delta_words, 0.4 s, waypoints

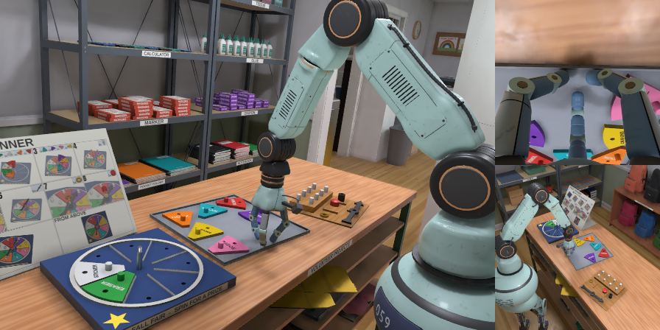R 95 479 992, 0 100 0, -96 0 -26, 25, tips 0 -21 146, 18 10 146, -18 11 146. Base. Camera 502, 3 27 96, 100 -10 0

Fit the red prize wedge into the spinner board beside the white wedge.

R left 9 up 19 away 19 cw 1t500500500i501500500m500500500
